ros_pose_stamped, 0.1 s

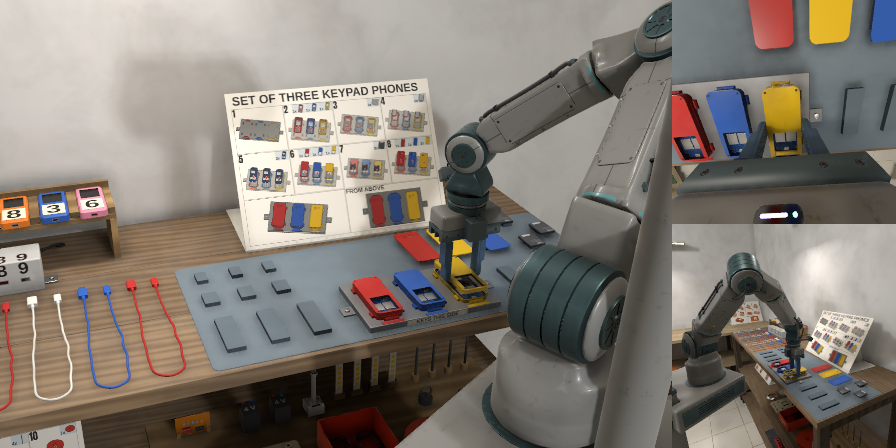R 360 -270 43, 0 -1 -100, -47 -88 1, 47. Base. Camera -242 778 716, 58 -68 -44, -76 -65 2
pose: {position: {x: 0.3601, y: -0.2701, z: 0.0429}, orientation: {x: 0.970, y: -0.244, z: 0.000, w: 0.006}}
gripper: {position: 0.0474}
base: {forward: 0.0000, left: 0.0000, turn_left: 0.000}

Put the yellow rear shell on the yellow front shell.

pose: {position: {x: 0.3601, y: -0.2702, z: 0.0368}, orientation: {x: 0.970, y: -0.244, z: 0.000, w: 0.006}}
gripper: {position: 0.0455}
base: {forward: 0.0002, left: 0.0000, turn_left: 0.000}
